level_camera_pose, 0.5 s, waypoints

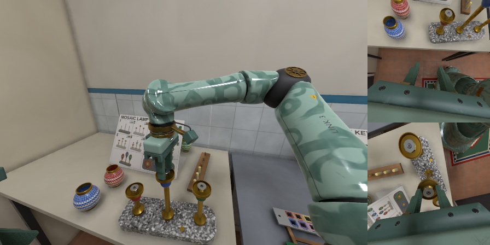R -55 258 293, 0 100 0, -33 0 -95, 35. L -289 300 139, 23 86 45, 89 0 -45, 45. Base. Head -36 20. Camera 480, 0 34 94, 100 0 0
R486564323500600500467500405035 L428575285523586545589500455045 B500500500 E500500

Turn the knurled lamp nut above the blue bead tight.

R486564323500600500566500425035
